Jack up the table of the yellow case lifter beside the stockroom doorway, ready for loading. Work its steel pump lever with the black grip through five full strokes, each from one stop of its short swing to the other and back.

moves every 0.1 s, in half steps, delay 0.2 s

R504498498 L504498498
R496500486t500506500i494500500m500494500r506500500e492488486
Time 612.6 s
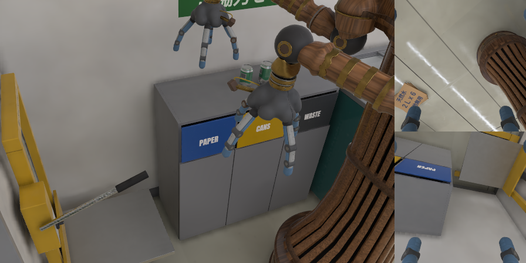C538 R511651560494600495401494513196t500390679i609500679m500609679r391500679e566612650 L546654438490599503452493587195t500610679i610500679m500390679r390500679e637602376

R484504468499502502500t500512500i489500500m500489500r511500500e489470475
R469510445498504503500t500511500i489500500m500489500r511500500e476470458
R458516429497506505500t500509500i489500500m500489500r511500500 L504500498
R449520417496506507500t500506500i489500500m500489500r511500500
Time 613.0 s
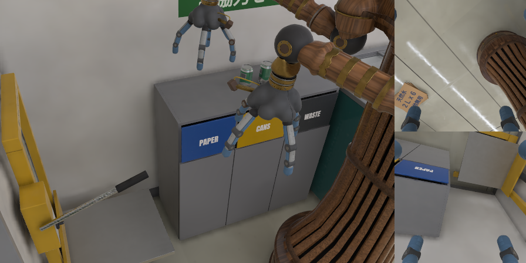C538 R508652556493600494401494514183t500399679i601500679m500601679r399500679e565608648 L546654438490599503452493587195t500610679i610500679m500390679r390500679e637602376

R445524412496506507500t500505500i489500500m500489500r511500500
R446528411496506507500t500505500i489500500m500489500r511500500
R447528412493506508500t500507500i489500500m500489500r511500500
R447530412493506508500t500508500i489500500m500489500r511500500
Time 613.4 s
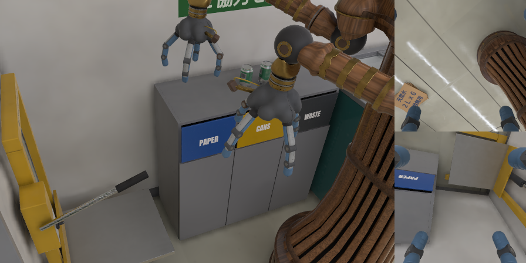C538 R496657538490599493402491519161t500407679i588500679m500588679r412500679e555607635 L546654438490599503452493587195t500610679i610500679m500390679r390500679e637602376

R446534413495508509500t500508500i496500500m500496500r504500500
R446538413495508509500t500508500i496500500m500496500r504500500
R448540414494508510500t500509500i497500500m500497500r503500500
R447544416494508510500t500501500i494500500m500494500r506500500
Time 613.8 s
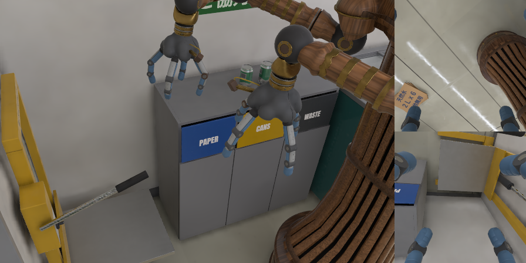C538 R483664519485598490404488525142t500417679i578500679m500578679r422500679e546611618 L546654438490599503452493587195t500610679i610500679m500390679r390500679e637602376

R449546417494508510500t500512499i476500497m500476497r524500497
R450552418492508509500t500501500i499500500m500499500r501500500
R453556422492508509500t500502500i501500500m500501500r499500500
R454556427494508510500i512500501m500512501r488500501
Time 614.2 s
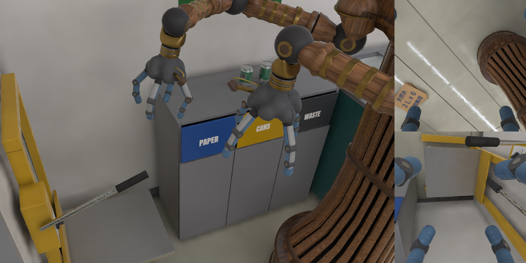C538 R471674500479597488406484531119t500426679i565500678m500565678r435500678e539616602 L546654438490599503452493587195t500610679i610500679m500390679r390500679e637602376

R459558435495508509500
R467552446495508509500
R476544458495506509500
R484530472496504507500
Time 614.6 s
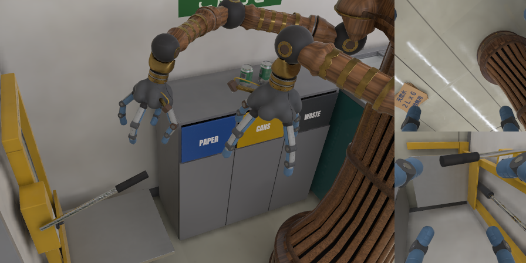C538 R461687485474595486409481538130t500425679i574500679m500574679r426500679e535624586 L546654438490599503452493587195t500610679i610500679m500390679r390500679e637602376

R490520485
R497510494496502502500
hold
hold
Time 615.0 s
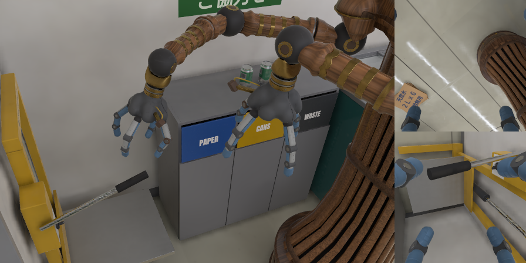C538 R457693479470594485411479540130t500425679i575500679m500575679r425500679e534628579 L546654438490599503452493587195t500610679i610500679m500390679r390500679e637602376

R502498501
hold
hold
R503496502
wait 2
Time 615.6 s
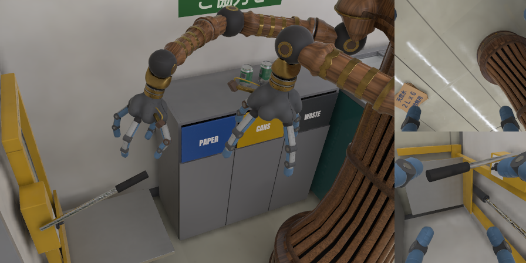C538 R457693479470594484411479541130t500425679i575500679m500575679r425500679e534629580 L546654438490599503452493587195t500610679i610500679m500390679r390500679e637602376

hold
R502500501 L502500501
R502510501e499518486 L502510501e494516503
R503526502e499536486 L503526502e494534503
R503540502e498550487 L503540502e495548501
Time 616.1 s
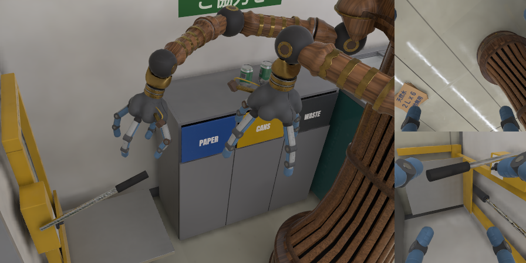C538 R457694479470594484411479541130t500425679i575500679m500575679r425500679e534629580 L546655438490599503452493587195t500610679i610500679m500390679r390500679e637602376

R502546501e498554487 L502548501e493552500
R502548501e498552487 L502548501e493552500
R503540502e498548487 L502540501e495548501
R503526502e500538488 L503526502e494538503
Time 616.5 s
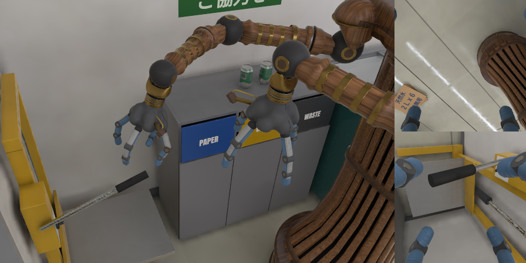C538 R457703479470594484411479541130t500425679i575500679m500575679r425500679e534637580 L546664438490599503452493587195t500610679i610500679m500390679r390500679e637610376

L503510502
hold
hold
hold
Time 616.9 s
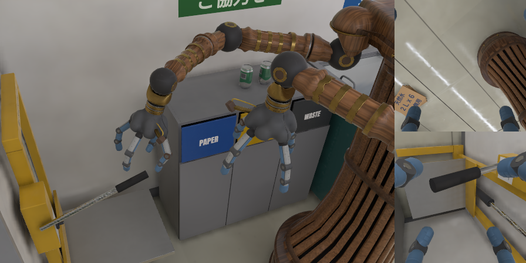C538 R457708479470594484411478541130t500425679i575500679m500575679r425500679e534644580 L546669438490599503452492587195t500610679i610500679m500390679r390500679e637617376

hold
R496518495t500503500i497500500m500497500r503500500
R490540494t500509500i491500500m500491500r509500500
R483566490t500512500i488500500m500488500r512500500
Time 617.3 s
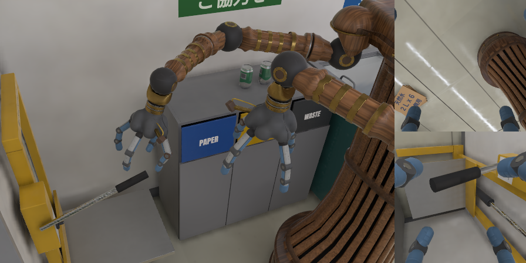C538 R456708479470594484411478541130t500425679i575500679m500575679r425500679e534644580 L546669438490599503452493587195t500610679i610500679m500390679r390500679e637617376

R479584488502500501500t500512500i488500500m500488500r512500500
R479596485t500512500i488500500m500488500r512500500
R481600489t500513500i488500500m500488500r512500500
R488598493t500513500i488500500m500488500r512500500
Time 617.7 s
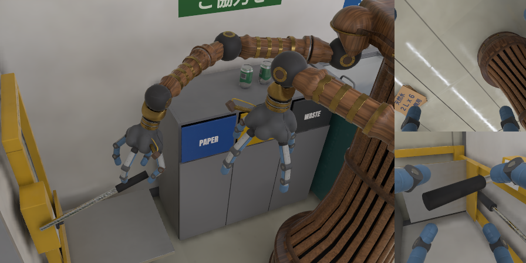C538 R452724477470594485411479541106t500438679i563500679m500563679r437500679e533651575 L546669438490599503452493587195t500610679i610500679m500390679r390500679e637617376

R494588494t500513500i487500500m500487500r513500500
R503574499t500506500i488500500m500488500r512500500
R509564505t500506500i494500500m500494500r506500500
R515558506498500503500t500502499i498500499m500498499r502500499
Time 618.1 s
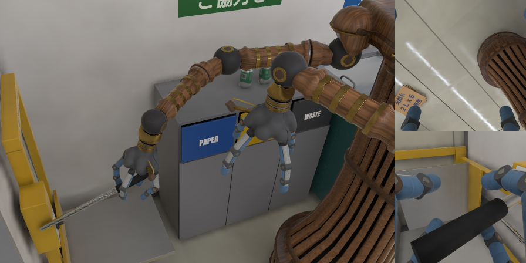C538 R449745475470594485411478541075t500454679i548500679m500548679r452500679e534662569 L546669438490599503452493587195t500610679i610500679m500390679r390500679e637617376

R517560507499500506500t500508498i492500497m500492497r508500497
R518584508498500508500t500502500i498500500m500498500r502500500
R517606507496500511500t500505498i492500498m500492498r508500498
R511618504494500515500t500509496i486500495m500486495r514500495e514574515
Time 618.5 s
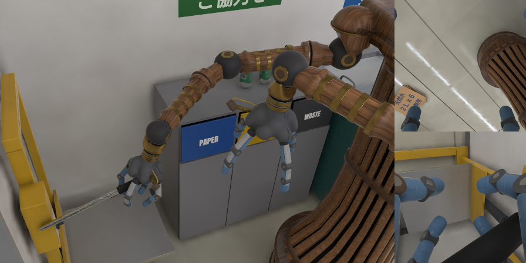C538 R451756476469594484412477541062t500460678i541500678m500541678r459500678e534668570 L547669438490599503452492587195t500610679i610500679m500390679r390500679e637617376

R505624503494500515500t500498501i501500501m500502501r498500501
R499626502494500515500t500495502
R492624498494500515500
R486616496495500513500m500504501r496500501 L500500500
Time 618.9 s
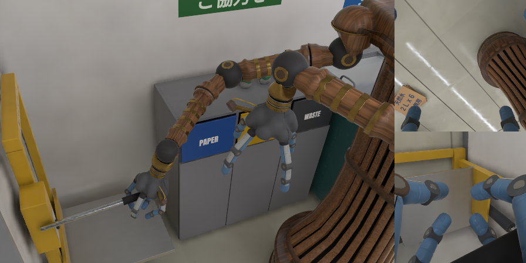C538 R453778477462591482413472541052t500463677i534500676m500535676r465500676e536680572 L547669438490599503452492587195t500610679i610500679m500390679r390500679e637617376

R482606494495500513500i502500500
R481588493496502511500
R482572494496502507500
R484556495497500505500
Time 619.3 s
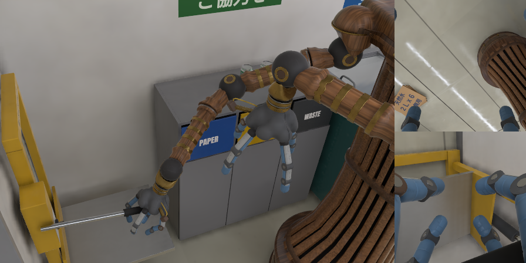C538 R451797476455587479416467542064t500459679i541500679m500541679r459500679e540693568 L547669438490599503452492587195t500610679i610500679m500390679r390500679e637617376

R488544497497500505500
hold
R493520500
hold
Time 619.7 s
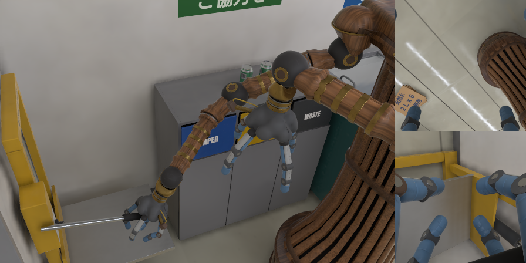C538 R449805475453585477416465542064t500458679i541500679m500541679r459500679e543699563 L547669438490599503452492587195t500610679i610500679m500390679r390500679e637617376

hold
R493520500t500505500i495500500m500495500r505500500
R491524499t500511500i489500500m500489500r511500500
R491526499t500512500i489500500m500488500r511500500
R490526497498500503500t500512500i488500500m500488500r512500500
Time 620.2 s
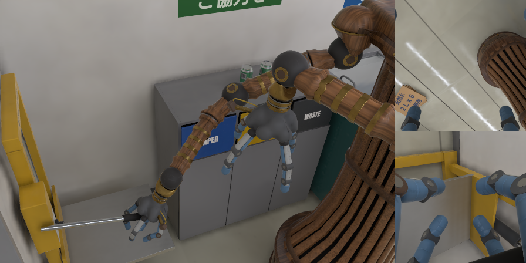C538 R449806475453585477417465543059t500461679i540500679m500540679r461500679e543699563 L547669438490599503452492587195t500610679i610500679m500390679r390500679e637617376

R490528497t500504499i494500498m500494498r506500498
R491528499t500513493i480500490m500480490r520500490
R491528499t500502500i497500500m500497500r503500500
R489526498499502502500t500508497i489500496m500489496r511500496
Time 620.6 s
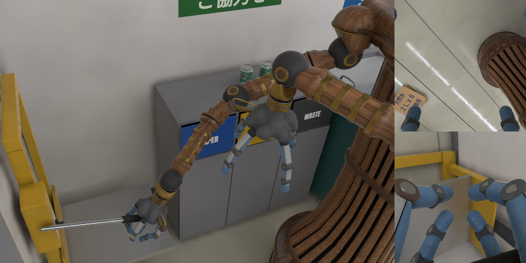C538 R448808475452584477417464542034t500473678i527500678m500527678r473500678e544701561 L547669438490599503452492587195t500610679i610500679m500390679r390500679e637617376

R502500501500500500500t500514492i480500488m500480488r520500488
R502500501t500498502i503500502m500503502r497500502
Rt500504499i493500497m500493497r507500497
Rt500512493i482501488m500482488r518501488
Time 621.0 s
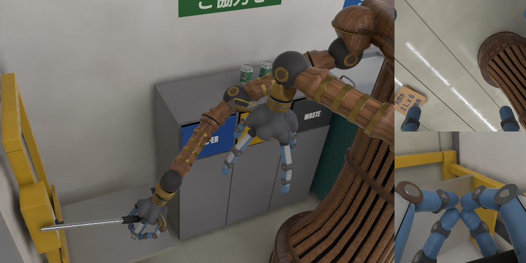C538 R448808475452585477417464542005t500486672i511499670m500511671r489499670e544701560 L546670438490599503452492587195t500610679i610500679m500390679r390500679e637617376

Rt500523485i469500477m500469477r531500477
R498504499i474501481m500474480r526501481
Rt500487506i516500508m501515508r484500508
R502492501i517500508m501517508r483500508
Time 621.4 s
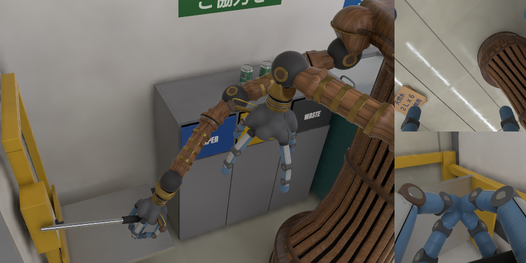C538 R448808475452584477417464542002t500488672i509499670m500509671r491499670e544701561 L547669438490599503452492587195t500610679i610500679m500390679r390500679e637617376

R507476504501502498500i517500508r483500508
R514450508500502496500i509500504r491500504
R518424508502502492500m500503501
R518406508505500491500t500500501
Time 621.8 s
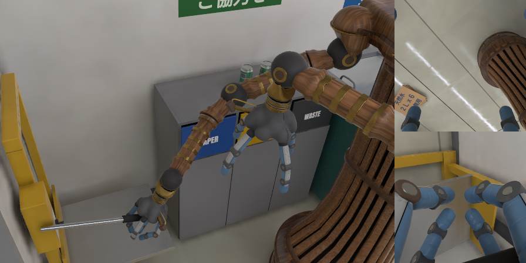C538 R449805475452585477417465543029t500476678i524499678m501524678r476499678e543699563 L546670438490599503452492587195t500610679i610500679m500390679r390500679e637617376

R518398506504500489500i500501500r500501500
R511400504504500489500m499499500
R504400500504500489500
R500398500506500490500
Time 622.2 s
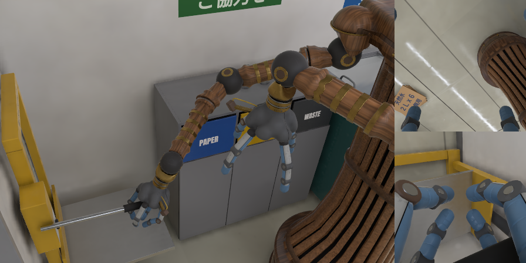C538 R453785477458588479415469542031t500475679i525499679m501526678r475499679e538687572 L547669438490599503452493587195t500610679i610500679m500390679r390500679e637617376

R495398497506500490500
R491400495504500489500
R488404493503500490500
R485420494504502493500
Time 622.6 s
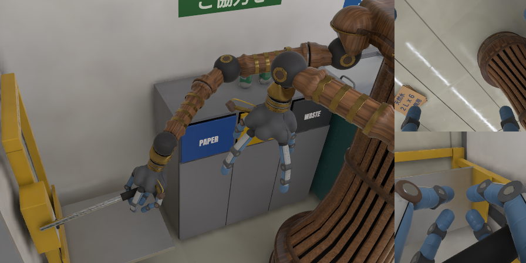C538 R452764477465592482412474541030t500475679i525500679m500525678r475500679e535674574 L546669438490599503452493587195t500610679i610500679m500390679r390500679e637617376

R488440493503502495500
R496472495
R502504501
R511536504498500503500
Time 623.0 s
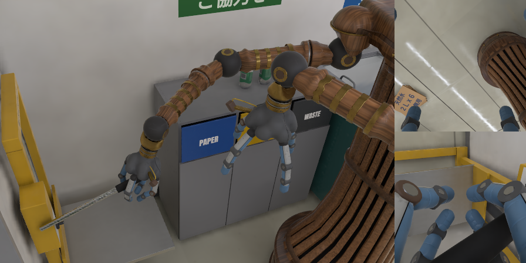C538 R449749475470594485411478541030t500475679i525500679m500525678r475500679e534665569 L546669438490599503452493587195t500610679i610500679m500390679r390500679e637617376

R518560508496500507500
R519588511497500510500e507560516
R517614507495500513500e510572515
R511624504494500515500e512574507
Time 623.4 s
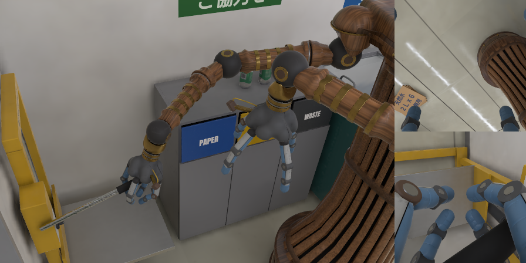C538 R452756476468593484412477541030t500475679i525500679m500525678r475500679e534667571 L547669438490599503452492587195t500610679i610500679m500390679r390500679e637617376

R503626502494500515500
R496626500494500515500
R489628498494500515500
R484622495495500513500
